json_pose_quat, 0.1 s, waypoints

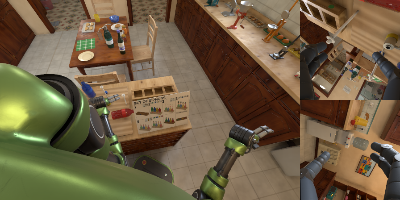R 514 -436 300, 64 -73 -24, 42 7 90, 80, tips 0 -49 146, 12 48 147, -12 48 147. L 383 493 195, 74 5 -68, -50 71 -49, 89, tips 0 54 146, 12 -53 147, -12 -52 147. Base. Camera 94 31 934, 47 24 -85, 45 -89 0
{"right": {"position": [0.514, -0.436, 0.300], "rotation": [0.606, 0.673, 0.410, 0.109], "gripper": 0.080, "thumb": [0.000, -0.049, 0.146], "index": [0.012, 0.048, 0.147], "middle": [-0.012, 0.048, 0.147]}, "left": {"position": [0.383, 0.493, 0.195], "rotation": [0.380, -0.354, 0.844, -0.132], "gripper": 0.089, "thumb": [0.000, 0.054, 0.146], "index": [0.012, -0.053, 0.147], "middle": [-0.012, -0.052, 0.147]}, "base": [0.000, 0.000, 0.000]}

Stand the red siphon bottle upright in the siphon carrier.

{"right": {"rotation": [0.606, 0.673, 0.409, 0.113], "thumb": [0.000, -0.047, 0.146], "index": [0.012, 0.049, 0.147], "middle": [-0.012, 0.049, 0.147]}, "left": {"position": [0.383, 0.476, 0.184], "rotation": [0.334, -0.268, 0.894, -0.130], "gripper": 0.090, "index": [0.012, -0.052, 0.147], "middle": [-0.012, -0.053, 0.147]}, "base": [0.000, 0.000, -0.001]}
